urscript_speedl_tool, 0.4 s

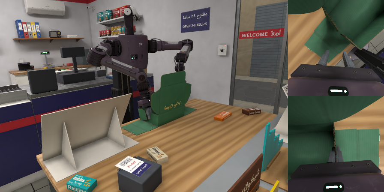R 20 445 1151, 19 96 -21, -74 0 -67, 2. L 239 377 1407, -10 99 -8, -98 -9 16, 44. Base. Camera 493, -1 25 97, 100 5 0

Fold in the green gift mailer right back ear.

speedl(in_tool([0.000, -0.001, -0.001, 0.00, 0.00, 0.00]), a=5) # right
rq_move(254) # right
speedl(in_tool([-0.154, -0.214, 0.062, -0.33, 0.20, -1.44]), a=5) # left
rq_move(152) # left
set_base([0.000, 0.000, 0.000])
